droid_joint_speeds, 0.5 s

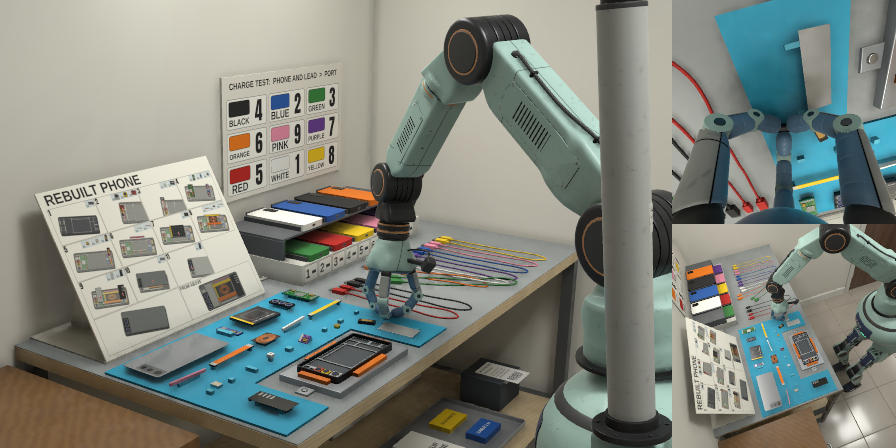R joints 24 41 96 12 42 -80, 460 -191 5, -3 12 -99, 69 72 6, 9, tips 0 -13 133, 11 6 134, -11 6 133. Torso joints 290. Base. Camera -320 1192 614, 53 -81 -26, -84 -55 1

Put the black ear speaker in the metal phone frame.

[-0.19, -0.23, 0.27, 0.19, -0.08, -0.09, 1.00, 0.000, 0.000, 0.000, 0.000, 0.000, 0.000, 0.000, 0.000, 0.000, 0.000, 0.000, 0.000, 0.000]
